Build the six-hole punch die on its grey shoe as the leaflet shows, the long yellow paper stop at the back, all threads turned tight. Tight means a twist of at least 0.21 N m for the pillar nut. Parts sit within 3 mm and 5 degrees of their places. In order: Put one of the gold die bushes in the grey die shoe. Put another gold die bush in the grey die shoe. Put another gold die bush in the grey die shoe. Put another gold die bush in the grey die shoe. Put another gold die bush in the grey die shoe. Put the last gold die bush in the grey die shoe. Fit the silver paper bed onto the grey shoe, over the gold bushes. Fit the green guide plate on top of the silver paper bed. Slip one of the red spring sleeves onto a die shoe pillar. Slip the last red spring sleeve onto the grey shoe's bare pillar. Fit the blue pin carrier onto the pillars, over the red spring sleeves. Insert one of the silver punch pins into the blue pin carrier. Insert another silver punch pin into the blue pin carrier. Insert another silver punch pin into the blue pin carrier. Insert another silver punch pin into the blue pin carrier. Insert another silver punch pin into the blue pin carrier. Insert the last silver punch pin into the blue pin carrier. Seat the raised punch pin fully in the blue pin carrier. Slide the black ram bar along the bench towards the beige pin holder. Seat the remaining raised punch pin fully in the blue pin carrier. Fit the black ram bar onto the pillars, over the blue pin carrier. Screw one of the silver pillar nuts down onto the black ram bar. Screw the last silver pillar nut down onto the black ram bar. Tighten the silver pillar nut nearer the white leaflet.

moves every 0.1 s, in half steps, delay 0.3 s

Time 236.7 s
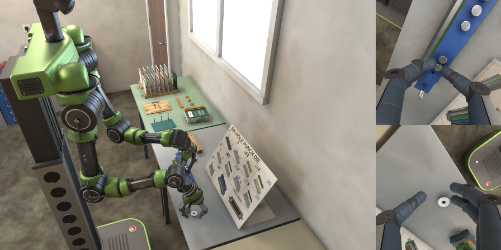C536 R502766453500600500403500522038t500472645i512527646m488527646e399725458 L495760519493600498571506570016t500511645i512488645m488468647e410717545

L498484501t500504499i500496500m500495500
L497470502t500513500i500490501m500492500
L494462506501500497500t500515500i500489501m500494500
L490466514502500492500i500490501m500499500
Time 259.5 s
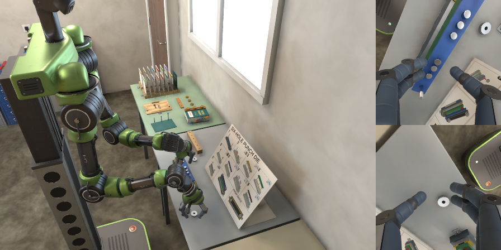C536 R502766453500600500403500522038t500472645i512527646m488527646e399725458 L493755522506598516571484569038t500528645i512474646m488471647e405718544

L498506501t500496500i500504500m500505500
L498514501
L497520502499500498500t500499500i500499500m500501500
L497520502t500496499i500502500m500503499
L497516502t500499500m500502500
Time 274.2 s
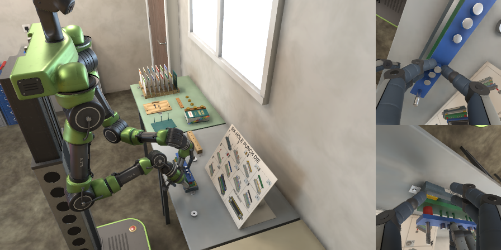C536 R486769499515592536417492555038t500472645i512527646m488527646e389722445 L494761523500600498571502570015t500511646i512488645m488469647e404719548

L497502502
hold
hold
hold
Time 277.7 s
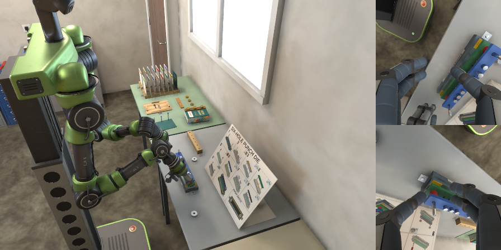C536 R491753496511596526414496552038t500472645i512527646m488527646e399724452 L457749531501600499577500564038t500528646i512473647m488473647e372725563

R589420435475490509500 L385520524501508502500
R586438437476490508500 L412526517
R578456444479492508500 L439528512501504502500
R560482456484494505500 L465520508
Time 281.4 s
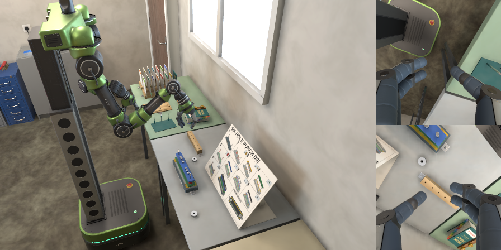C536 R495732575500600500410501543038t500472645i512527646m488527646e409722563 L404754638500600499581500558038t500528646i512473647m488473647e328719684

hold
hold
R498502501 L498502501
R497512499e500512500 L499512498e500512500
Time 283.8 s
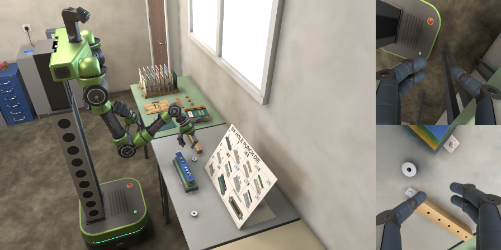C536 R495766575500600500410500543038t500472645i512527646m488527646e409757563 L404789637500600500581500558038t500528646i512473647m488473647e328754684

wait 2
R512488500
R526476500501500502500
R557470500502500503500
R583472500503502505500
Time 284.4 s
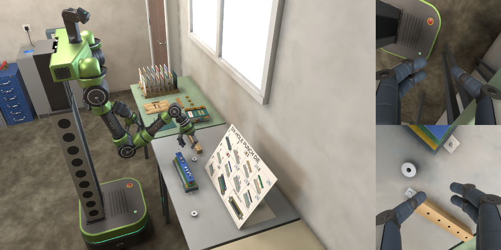C536 R495767575500600500410500543038t500472645i512527646m488527646e409757563 L404789637500600500581500558038t500528646i512473647m488473647e328754684

R609480501504502507500
R626488502504502507500
R635496501505502508500
R638502502503502508500
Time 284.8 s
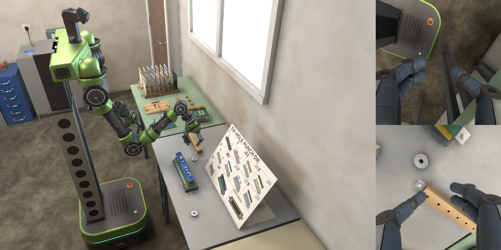C536 R505762575498600501410498543038t500472645i512527646m488527646e418754564 L404789637500600500581500558038t500528646i512473647m488473647e328754684

R638510502504502507500
R635518501504502507500
R626526502504500507500
R613534500503500505500
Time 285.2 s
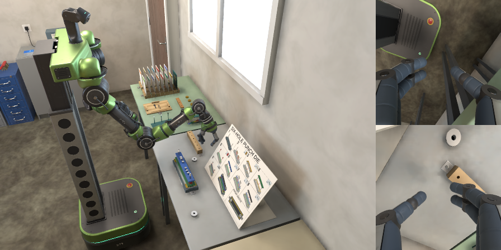C536 R526762575493600503411492544038t500472645i512527646m488527646e437745566 L404789637500600500581500558038t500528646i512473647m488473647e328754684

R585538501502500503500
R555538501503502501500
R527528502
R510516501
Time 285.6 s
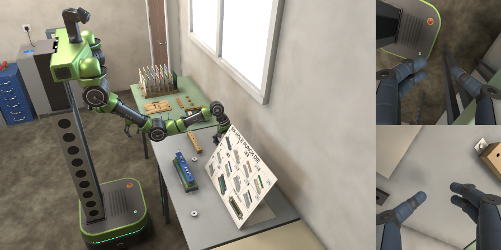C536 R547767575488599505411487544038t500472645i512527646m488527646e453732567 L404789637500600500581500558038t500528646i512473647m488473647e328754684

hold
R500500500500500500500
hold
hold
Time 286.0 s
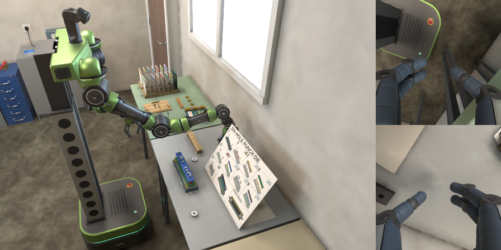C536 R552771575488599506412486545038t500472645i512527646m488527646e459726567 L404789637500600500581500558038t500528646i512473647m488473647e328754684

hold
Rt500496501i500504501m500504501
Rt500477503i500523503m500523503
Rt500450497i500550497m500550497
Rt500440487i500563486m500562487
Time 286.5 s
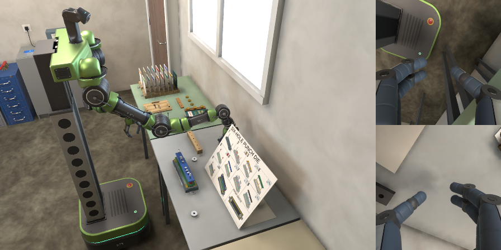C536 R552771575487599506412486545039t500471645i512527646m488528647e459726567 L404789637500600500581500558038t500528646i512473647m488473647e328754684

Rt500447480i500551483m500554480
Rt500467482i500534482m500533482
R497498499m500516489
hold
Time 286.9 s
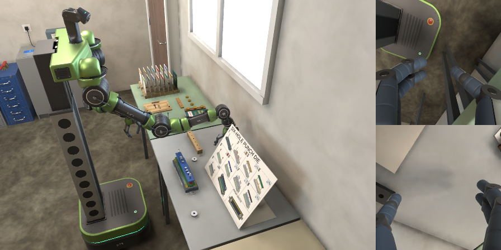C536 R552771575487599506412486545126t500413638i512586640m488587640e459726567 L404789637500600500581500558038t500528646i512473647m488473647e328754684

Rt500499498
R497506499
R498518501
R498528501
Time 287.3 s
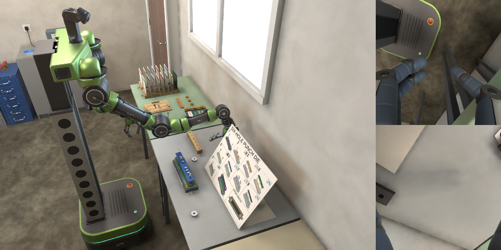C536 R552771575487599506412486545126t500397628i512602629m488602629e459726567 L404789637500600500581500558038t500528646i512473647m488473647e328754684

R498532501
R498528501
R497522502
R498514501
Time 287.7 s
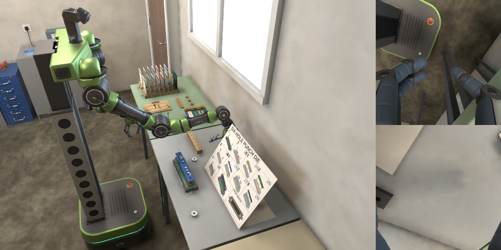C536 R552774575487599506412486545126t500399628i512602629m488603629e459726567 L404789637500600500581500558038t500528646i512473647m488473647e328754684

hold
hold
Rt500497498
hold
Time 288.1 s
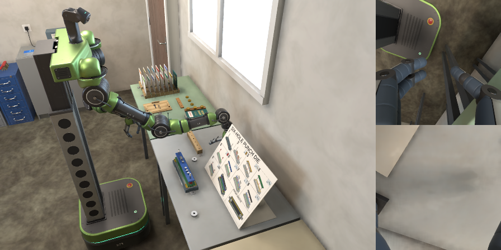C536 R552778576487599506412486545126t500399628i512602629m488603629e458727567 L404789637500600500581500558038t500528646i512473647m488473647e328754684

Rt500497498
R497500499t500500499
R497504499t500501501
R497512499t500501501
R497516499
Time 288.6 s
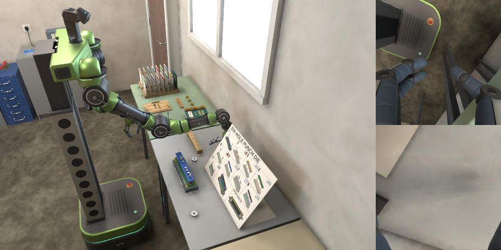C536 R552778576487599506412486545126t500396626i512602629m488603629e458727567 L404789637500600500581500558038t500528646i512473647m488473647e328754684

R498520501
R496518505t500502501
R492514510
R487512517t500504503
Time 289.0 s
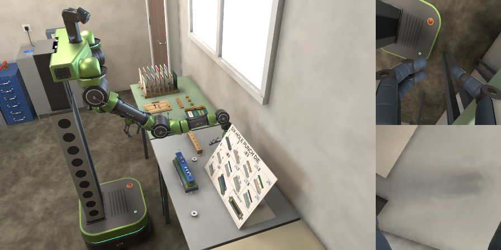C536 R552779576488599506411487545126t500395626i512602629m488603629e458727567 L404789637500600500581500558038t500528646i512473647m488473647e328754684

R480512529t500504503
R475510539
R470510547
R470510550t500503502
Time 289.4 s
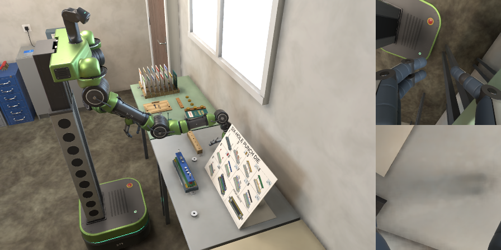C536 R552780577490599505411489545126t500396626i512602629m488603629e457728568 L404789637500600500581500558038t500528646i512473647m488473647e328754684

R469512552
R467512553
R468512555
R468510555
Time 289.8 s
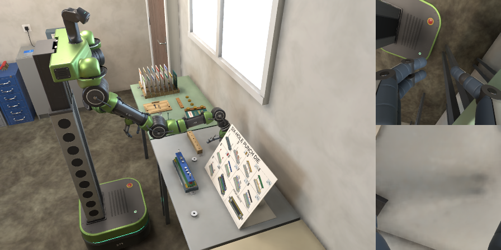C536 R548780584491599505412490546126t500397627i512602629m488603629e454731571 L404789637500600500581500558038t500528646i512473647m488473647e328754684

R467510553
R467510553
R467512553
R468512555
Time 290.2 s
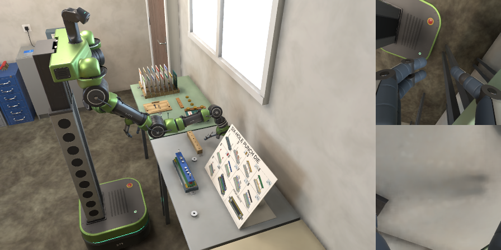C536 R545780592491599505412490546126t500398627i512602629m488603629e452732574 L404789637500600500581500558038t500528646i512473647m488473647e328754684

R470510554t500501501
R470510554
R469510552
R469510552
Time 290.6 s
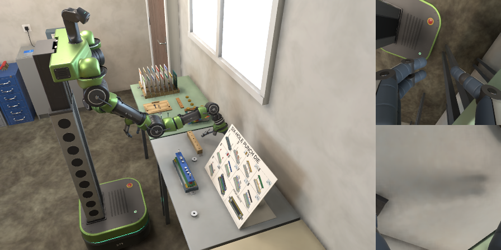C536 R540780601491599505412490546126t500397627i512602629m488603629e449733578 L404789637500600500581500558038t500528646i512473647m488473647e328754684

R469508552
R469508552t500504503
R469508552
R470510550t500505504
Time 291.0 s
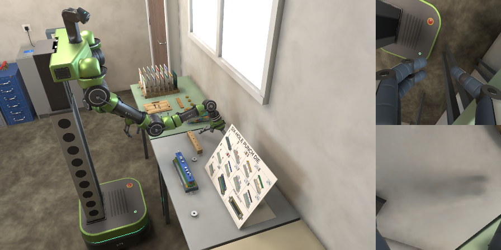C536 R537780607491599505412489546126t500395625i512602629m488603629e448734580 L404789637500600500581500558038t500528646i512473647m488473647e328754684

R472510546
R477510538
R480510532
hold
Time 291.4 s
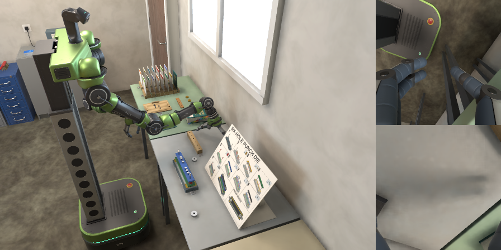C536 R534780615491599505412490546126t500397626i512602629m488603629e446734584 L404789637500600500581500558038t500528646i512473647m488473647e328754684

R489508512
R492498505
R493484504
R494470501
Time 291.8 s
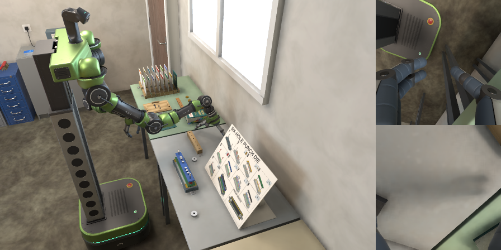C536 R532780620491599505412490546126t500397626i512602629m488603629e445734586 L404789637500600500581500558038t500528646i512473647m488473647e328754684

R496458500503498505500
R497452499t500501500
R497456499t500498499
R497470499t500497498
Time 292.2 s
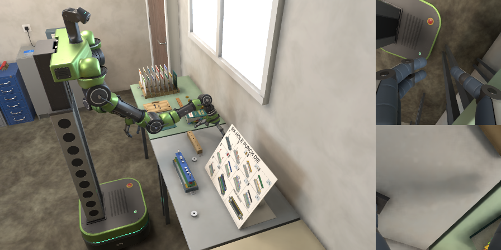C536 R531777620488599506412487545126t500400629i512602629m488603629e446733586 L404789637500600500581500558038t500528646i512473647m488473647e328754684

Rt500496497
hold
hold
hold
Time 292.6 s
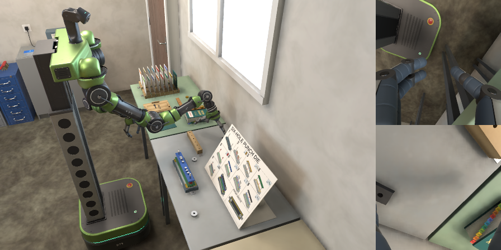C536 R531771620488599506411486544126t500398628i512602629m488603629e446733587 L404789637500600500581500558038t500528646i512473647m488473647e328754684

Rt500501501i500499501m500498501
Rt500508507i500492506m500492506
Rt500518513i500482512m500482512
Rt500524516i500476515m500476515
Rt500521513i500479513m500478513
hold
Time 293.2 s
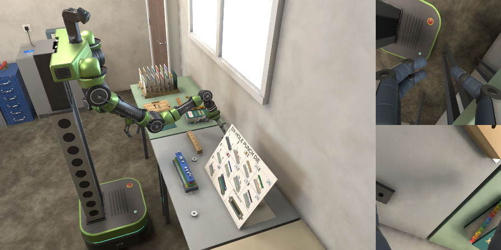C536 R531771620487599506411486544126t500400630i512598632m488598632e447732586 L404789637500600500581500558038t500528646i512473647m488473647e328754684

hold
hold
hold
R493476500499494498500t500509500i500491500m500491500
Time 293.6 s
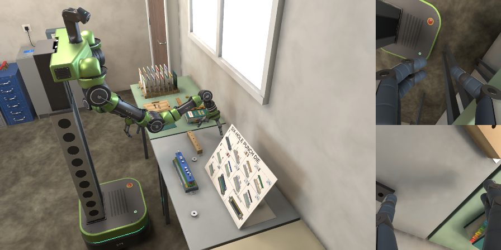C536 R531771620487599506411486544126t500423645i512576646m488575646e447732586 L404789637500600500581500558038t500528646i512473647m488473647e328754684

R483450499501490497500t500512500i500487500m500488500
R460424499501482494500t500512500m500489500
R433408499500478493500t500511499i500491499m500490499
R406404500499474491500t500511500i500490500m500489500
R386410498497472492500t500512500i500489500m500489500
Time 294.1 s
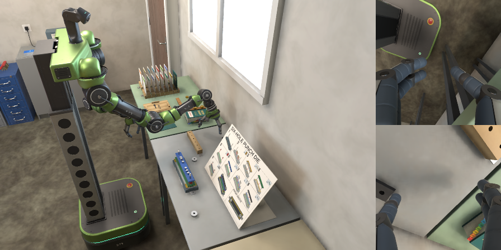C536 R530768620488599506410487542118t500431646i512567648m488566647e446733587 L404789637500600500581500558038t500528646i512473647m488473647e328754684

R371420498497470492500t500512500i500489500m500488500
R364430497497470492500t500512500i500489500m500489500
R359440496497468492500t500512500i500489500m500489500
R356450495496470493500t500512500i500489500m500488500
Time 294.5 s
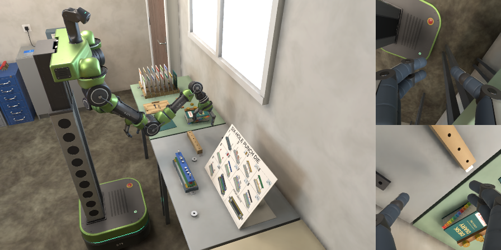C536 R518754621492600505405491530092t500445646i512555647m488554647e439738586 L404789637500600500581500558038t500528646i512473647m488473647e328754684

R361464497496470493500t500512500i500489500m500488500
R371478498497474495500t500512500i500488500m500488500
R400496498498480497500t500505500i500488500m500494500
R431510498497486499500t500505500i500494500m500495500
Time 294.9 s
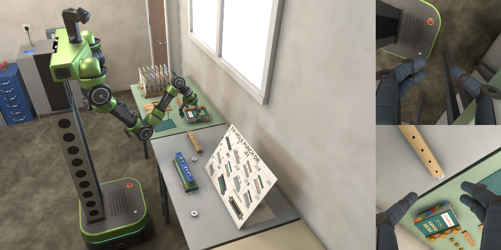C536 R493743620498600502401497511062t500461646i512540647m488539647e425747585 L404789637500600500581500558038t500528646i512473647m488473647e328754684

R461512498497490499500t500501500i500499500m500499500
Rt500505499i500498499m500496499
R492502498500498500500t500502500m500497500
R497500499t500503499i500496499m500497499
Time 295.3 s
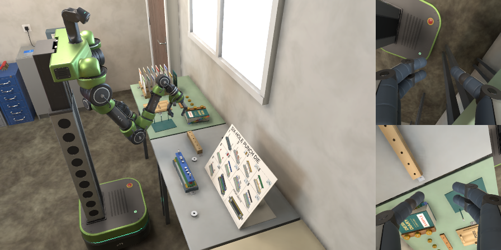C536 R478742620500600500400500501044t500469646i512529647m488530647e417751583 L404789637500600500581500558038t500528646i512473647m488473647e328754684

Rt500500501i500498500m500499500
hold
Rt500499500 B500497500
B500491500
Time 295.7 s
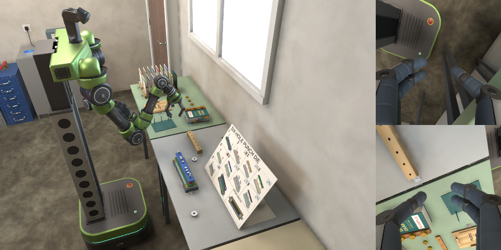C536 R476743620500600500400500499038t500472645i512527646m488527646e416752582 L404789637500600500581500558038t500528646i512473647m488473647e328754684

B500481500
B500471500
B500462500
B499454500
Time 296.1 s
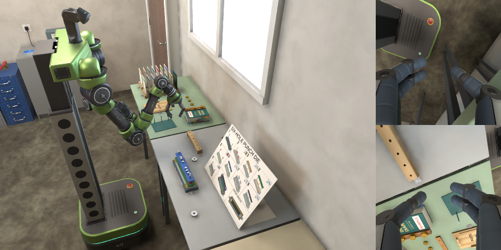C536 R477743619500600500400500499038t500472645i512527646m488527646e417752581 L404789635500600499581500558038t500528646i512473647m488473647e328754682

B499447501
B500441501
B500437500
B499434500
